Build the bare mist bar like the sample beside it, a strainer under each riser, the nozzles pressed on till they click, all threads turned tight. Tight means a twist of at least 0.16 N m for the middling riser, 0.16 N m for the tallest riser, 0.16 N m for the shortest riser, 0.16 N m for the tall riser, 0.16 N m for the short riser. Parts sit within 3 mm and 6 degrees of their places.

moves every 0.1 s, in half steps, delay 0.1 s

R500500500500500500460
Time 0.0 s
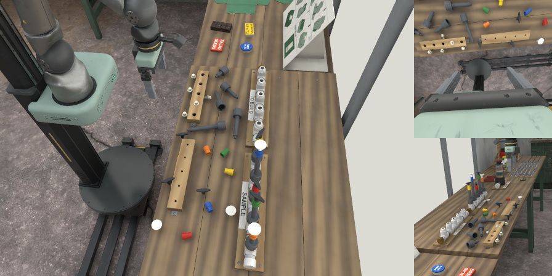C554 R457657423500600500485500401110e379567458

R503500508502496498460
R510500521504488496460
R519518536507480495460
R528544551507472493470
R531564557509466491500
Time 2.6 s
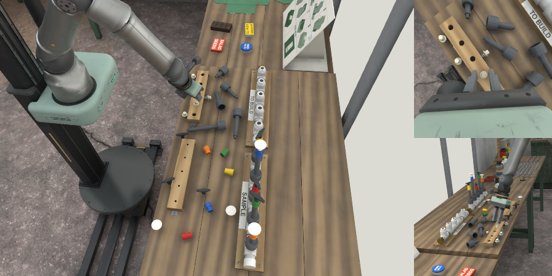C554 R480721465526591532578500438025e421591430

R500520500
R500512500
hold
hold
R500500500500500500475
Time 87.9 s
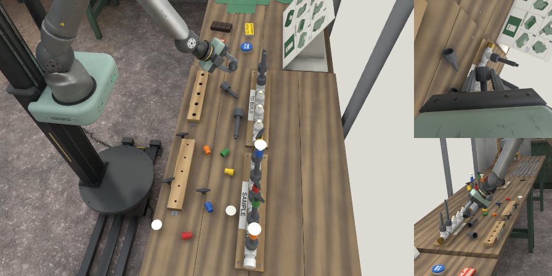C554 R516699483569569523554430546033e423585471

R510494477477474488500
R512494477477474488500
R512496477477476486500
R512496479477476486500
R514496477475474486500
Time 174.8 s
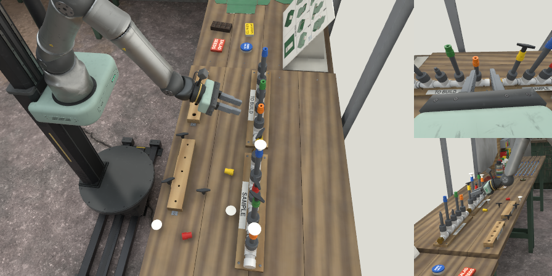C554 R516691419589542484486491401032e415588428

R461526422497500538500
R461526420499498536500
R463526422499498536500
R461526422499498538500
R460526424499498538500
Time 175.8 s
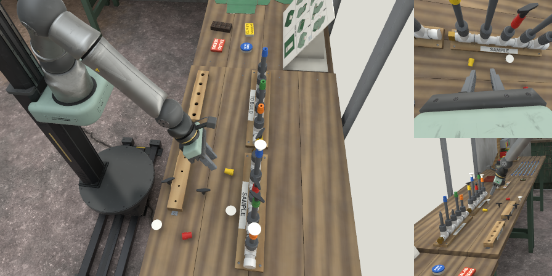C554 R494705376543589486500484401032e405594409

R462528424501496536500
R460526424503496536500
R462528424503496536500
R462528424503496536500
R462530426503496536500
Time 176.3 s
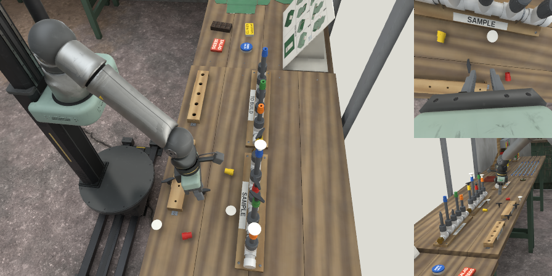C554 R484712357514598489508488401032e410604401

R462532426503496536500
R464534429505496537500
R466536433505496535500
R474536450504496528500
R485532469502498520500
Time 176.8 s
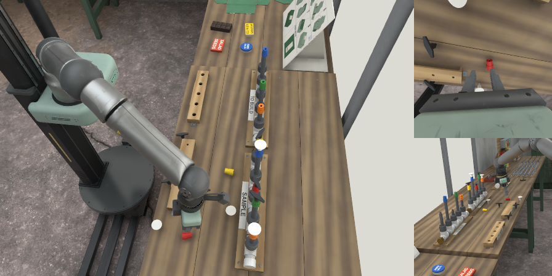C554 R473722336478597495515498401032e422632392

R493518485
R498506496500500504500
hold
hold
R502516500498500498500
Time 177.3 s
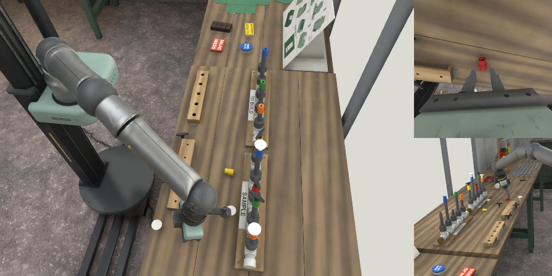C554 R471725334470595496516500401032e425638392

R504534500
R502534500
R500522500
R500510500
hold
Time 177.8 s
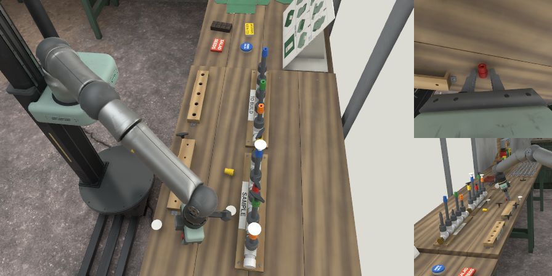C554 R472731334471596495516500401032e425641392

R500502500
R500502500500500500468
hold
hold
hold
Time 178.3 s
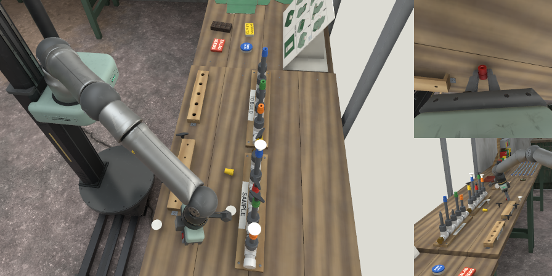C554 R472732334471596495516499401020e425642392

R500496500
R500484502
R495470506
R483452531
R473442560
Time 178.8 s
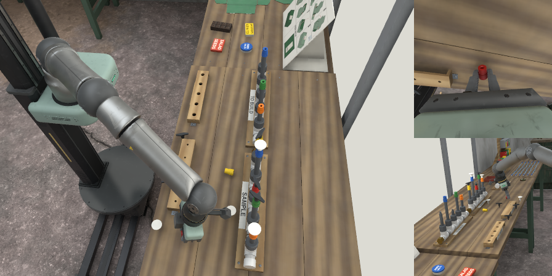C554 R470726337471596495516499401020e423633393

R483442579499502494500
R500452586499502486500
R514458590498504478500
R524462590497506470500
R530468589497506464500
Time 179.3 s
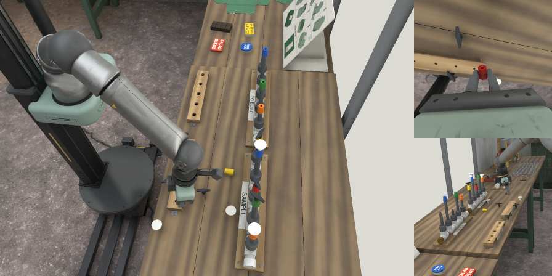C554 R471713360487599492513494401020e414605404

R533470587497506464500
R535470587497506464500
R540472590499504464500
R540472588499504464500
R543474586499506464500
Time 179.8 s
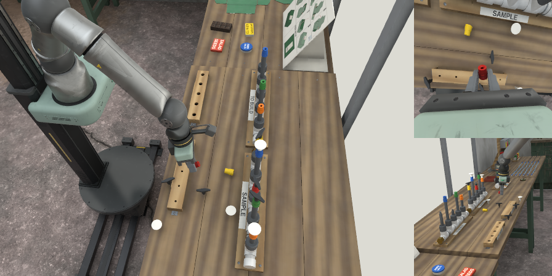C554 R482705384521597489504488401020e406588417

R544474588499504462500
R544476588499504462500
R547476586501504464500
R549476587501504464500
R549478585501504464500
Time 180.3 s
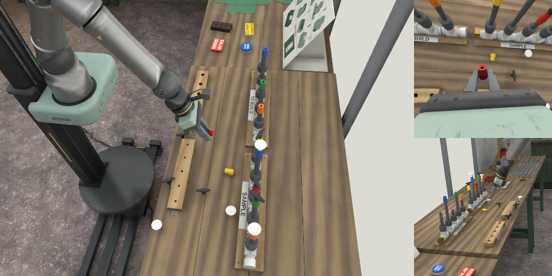C554 R495698408553584486495487401020e406581433

R551478585501504462500
R553480585501504462500
R553480585503502462500
R553482583503502464500
R555484581503502464500
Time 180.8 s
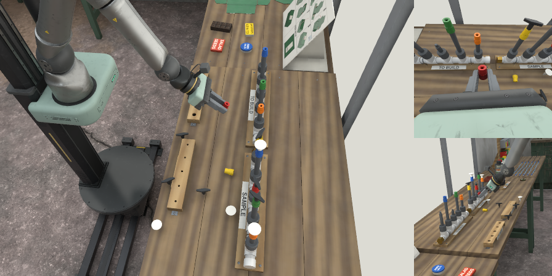C554 R508693429576563486489491401020e413580446

R557486583503502462500
R559486579503502462500
R561490578503500464500
R565498578503500468500
R572510571502500480500
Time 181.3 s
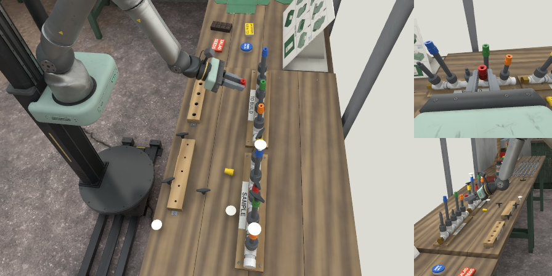C554 R524690451593535486485499401020e426588455

R577522559
R565528534
R545528510
R522518498
R506506499
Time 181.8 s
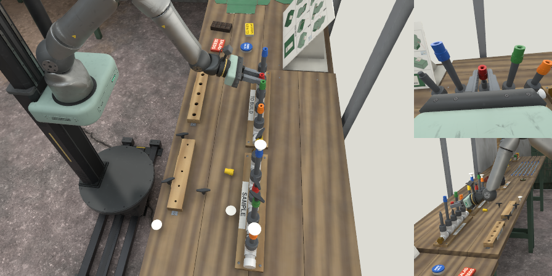C554 R541696461595529486485500401020e439600461

hold
hold
R502506500
R502514500502498500500
R500516500
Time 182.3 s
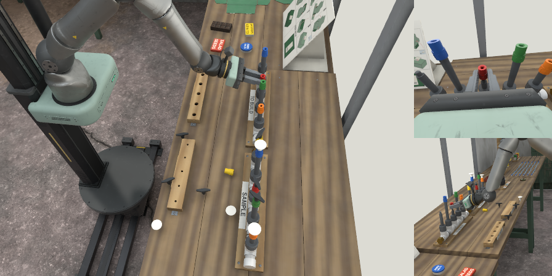C554 R542697461595529487486500401020e441602461

R500514500
R500522500500500502500
R500530500500500504500
R500534500501500508500
R500538500501500510500
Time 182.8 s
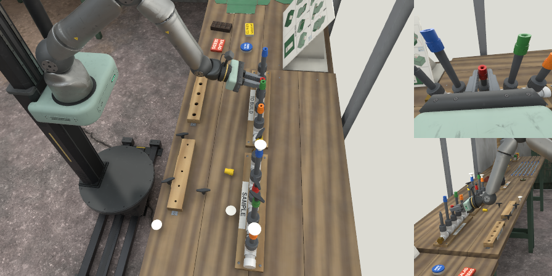C554 R541701461595530487486500401020e442604460

R500532500501500510500
hold
R500520500502500504500
R500510500500500500500
R500508500500500500500
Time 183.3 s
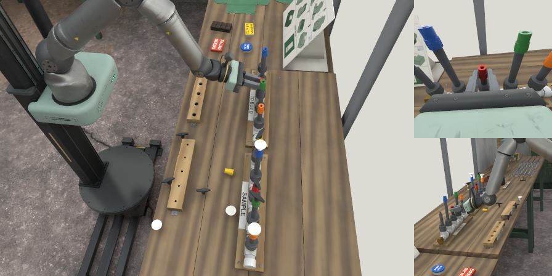C554 R541701461595529487486500401020e443605461

hold
hold
R500508500500500502512
hold
hold
hold
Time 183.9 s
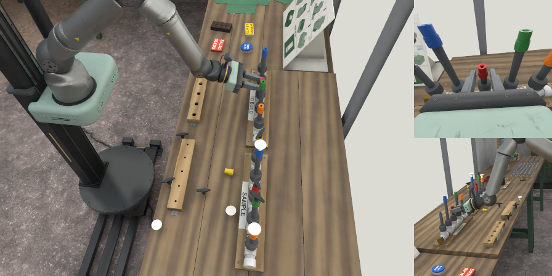C554 R541702461595529487486500401032e443606461

R498498500
R492494501
R484490503
R472484504
R462480497500500502500
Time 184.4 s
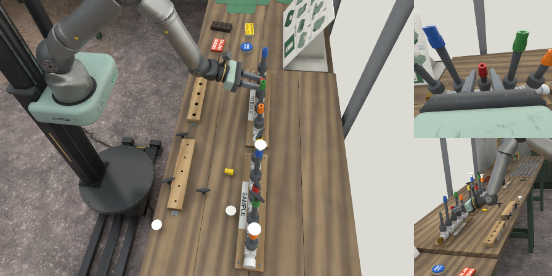C554 R538700461595529487486500401032e441602461

R453484468501502508500
R450494433505504514500
R454506412504506518500
R462516406504506518500
R470522405504506518500
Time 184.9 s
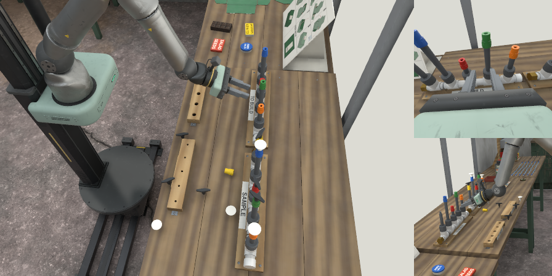C554 R525700444590542485482502402032e433594452

R473524401504506518500
R473526401502504518500
R474528403502504518500
R476530404504506518500
R478532406504506518500
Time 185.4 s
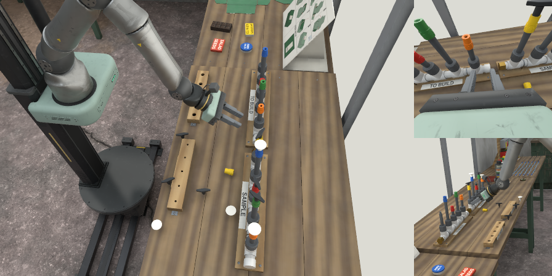C554 R518707417580557482477502403032e428594438

R478536406502506518500
R478538406502506518500
R480544408504506518500
R481548416505506516500
R485548438503504514500
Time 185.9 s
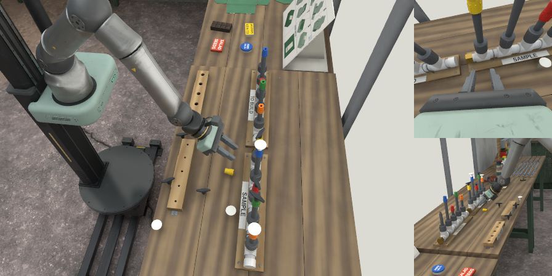C554 R511718392568570480471501404032e426601422

R493542465501504510500
R497524486499502506500
hold
hold
R500500500
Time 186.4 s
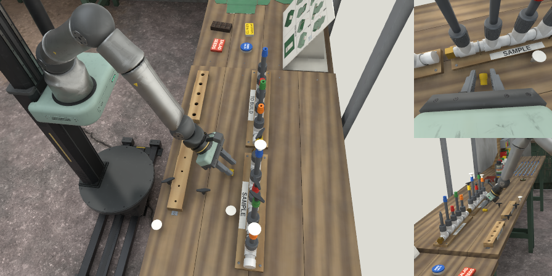C554 R510724387564574480470500405032e428604418

R500504500
R502518500
R504532502
R502532500
R500520498
R500510498
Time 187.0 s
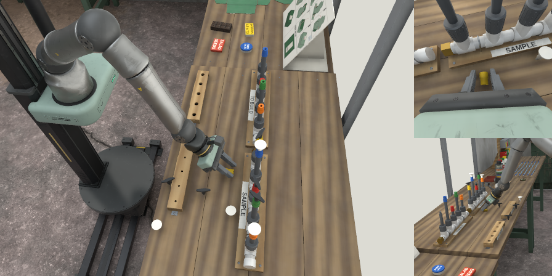C554 R511730387564574480470500405032e431609418

R500506500
hold
hold
R500500502500500500468
hold
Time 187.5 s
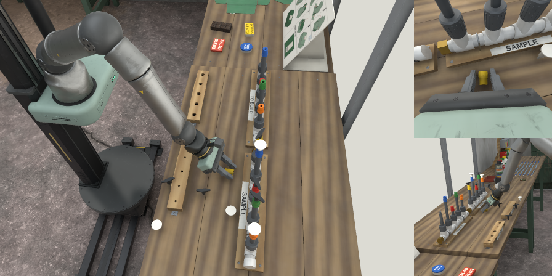C554 R511731387564574480470500405032e431609418

R500500500
hold
R500498500
R498484500
R492468505
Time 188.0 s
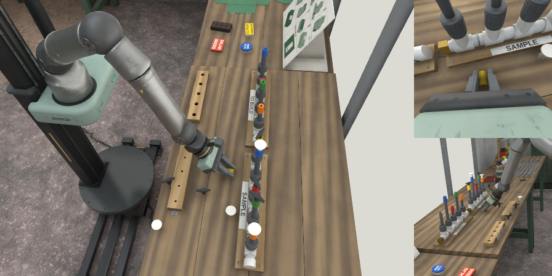C554 R511730387564574480470500405020e431608418

R474446524
R460432545502502500500
R467436555510510497500
R483452557521518494500
R495466552527522494500
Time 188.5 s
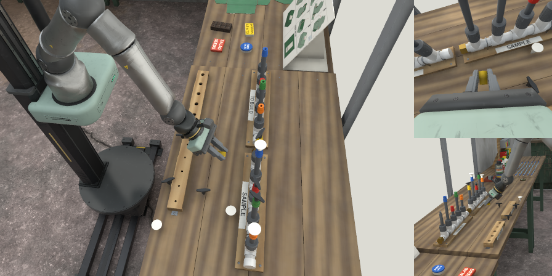C554 R504715397565574480465506406020e423596425

R500472546529522492500
R500474542529524492500
R502474542529524492500
R504476545529524492500
R504478543529524494500
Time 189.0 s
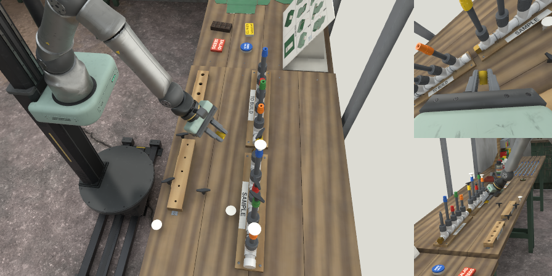C554 R504708410566573485447532422020e417589428

R506476545529524494500
R506478545529524494500
R506480545529524494500
R508478545529524494500
R510478545531522495500
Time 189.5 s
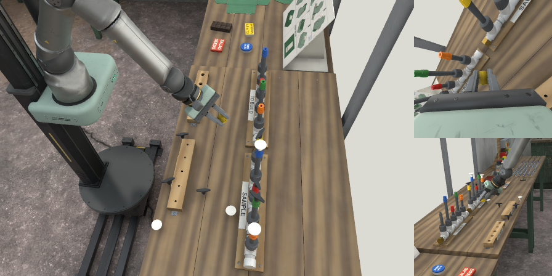C554 R506701423568573490433555451020e413585432

R510480545531522495500
R510480543528524496500
R510482545528524496500
R512482545530524497500
R512482545530524497500
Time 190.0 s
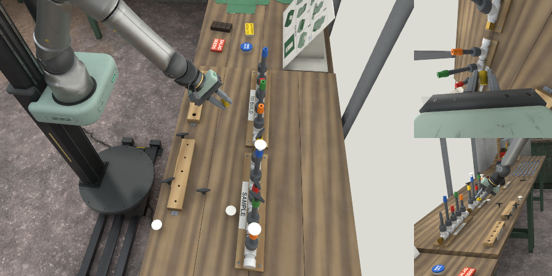C554 R509696434569572494428567481020e412583434

R512482547528524496500
R514482545528524496500
R514482545530522499500
R514484545530522499500
R516484546530524499500
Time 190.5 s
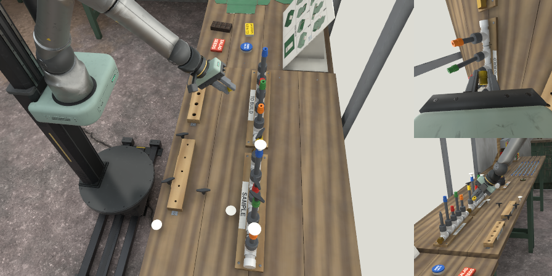C554 R513691448570571500430569521020e412582438

R516484544530524499500
R516486544530522499500
R516486546530522499500
R518486546530524501500
R518486546530524501500
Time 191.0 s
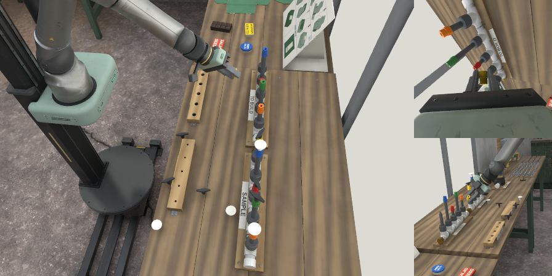C554 R518687461571570504440558555020e414582441

R518486546530522501500
R520488544530522501500
R520490544530522501500
R522490544530522503500
R522490544532522503500
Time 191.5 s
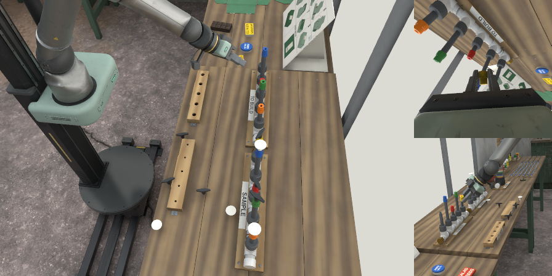C554 R523684473572569509454537581020e417584444

R522490544532522503500
R524492542530522503500
R526494542530522503500
R526496542530522503500
R530498543530520503500
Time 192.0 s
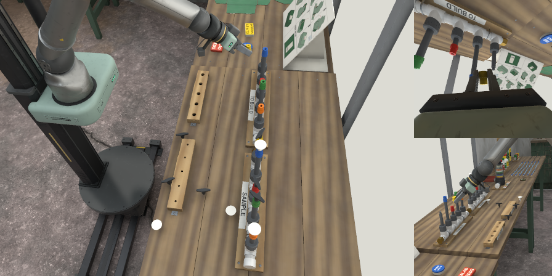C554 R530682485573567514473510596020e423587445

R548506550520514502500
R563516556510508501500
R561524541
R547526518500500500500
R526516502
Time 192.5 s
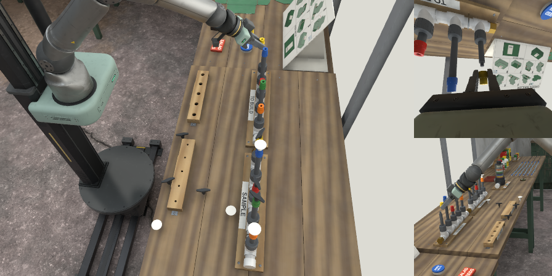C554 R544686495573567515480500598020e435597450

hold
hold
hold
R500508500
R500514500500500502500
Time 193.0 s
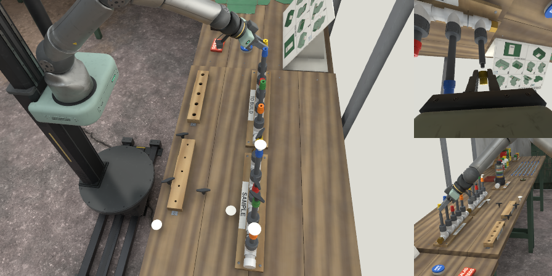C554 R545687496573567515480500598020e436598450

R502516500
R500514500
R500518500
R500524500500500502500
R500530500499500506500
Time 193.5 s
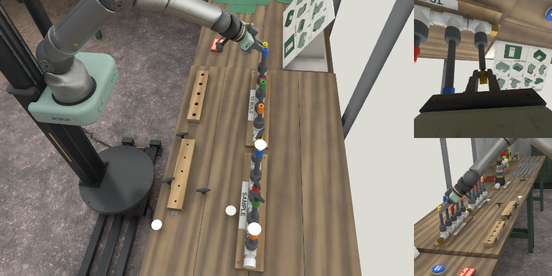C554 R545691496573567515480500598020e438601450

R500532500
R500532500
R500528500
R500516500500500502500
R500510500500500500500
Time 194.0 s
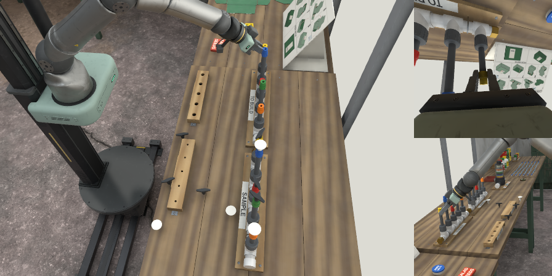C554 R545692496572567515480500598020e439601449

R500508500
hold
hold
R500508500500500502512
hold
hold
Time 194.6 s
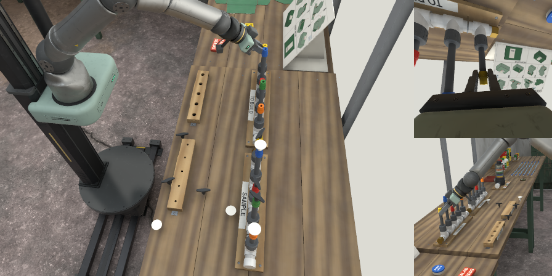C554 R545693496572568515480500598032e439601449

hold
R496496500
R490488497
R482478494
R474468494
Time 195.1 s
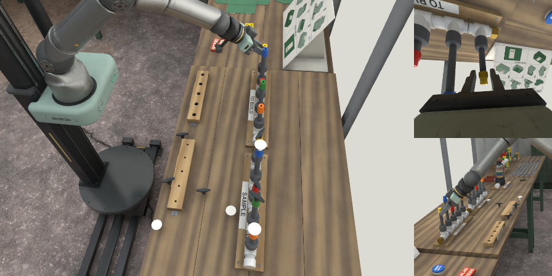C554 R543691495572568515480500598032e437599449

R466462479
R454462450500500504500
R449472421499500506500
R450486409497502506500
R454500404497502506493
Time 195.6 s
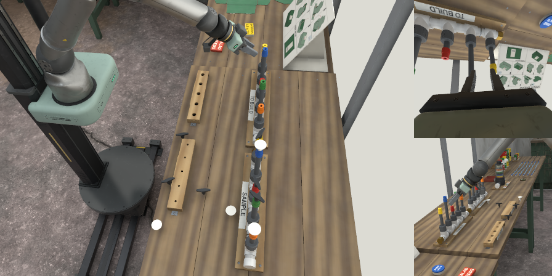C554 R533683482570570515480500598032e426589447

R458508404499502506500
R458512402499502506500
R458516404499500506500e472480504
R460518402497500506500
R462518404497502506500
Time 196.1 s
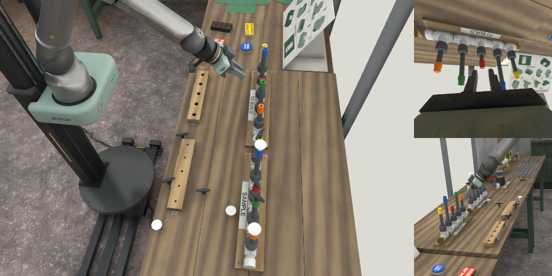C554 R520685454567573513481500598025e414581443

R461522400499504506500
R462522402499502506500
R464524403497502506500
R464526405497502506500
R462526404499502506500e495510463
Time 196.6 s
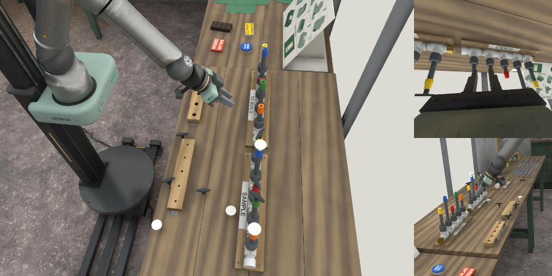C554 R509692427563577510483500599025e411582436

R464528405499500506500e498512460
R464530403499502506500e501516462
R466532405497502506500e503518462
R466534407497502506500
R466536405499502506500
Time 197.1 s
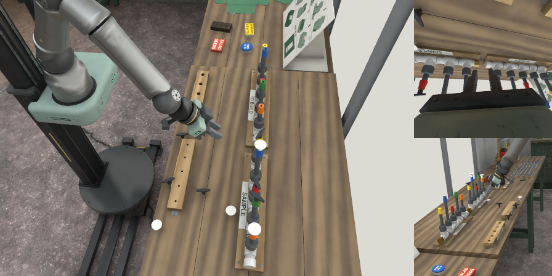C554 R500699403559580509484500599025e410585428

R468540407499502506500
R468542409497502506500
R467548413497502506500
R469554415497502506500
R478556432
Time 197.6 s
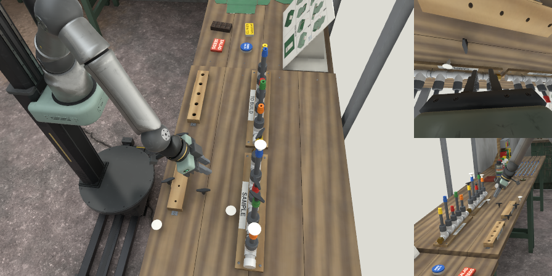C554 R490713376554584507486500599025e414596413

R486552457500502504500
R492536479
R499516494
hold
hold
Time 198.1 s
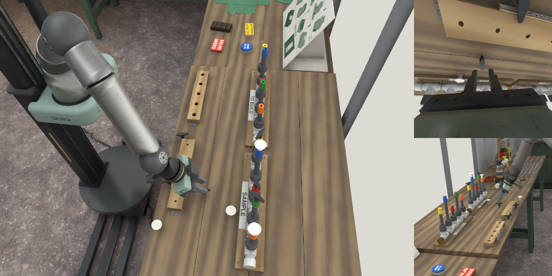C554 R487721370553585507487500599025e415602407

hold
hold
R502518500
R502534498500498500500
R502534498
R500520500
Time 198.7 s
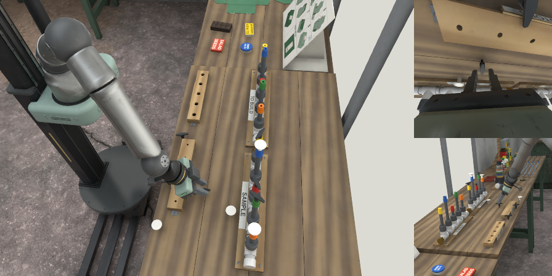C554 R488726369552585507486500599025e416606405

R500510500
R500506500
hold
hold
R500500500500500500475
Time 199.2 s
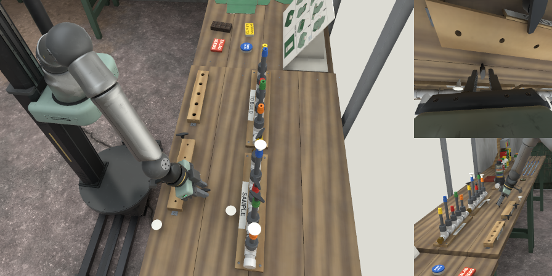C554 R488728369553585507486500599025e416607404

hold
hold
hold
R500498500
R500486500
R502470504500498500500
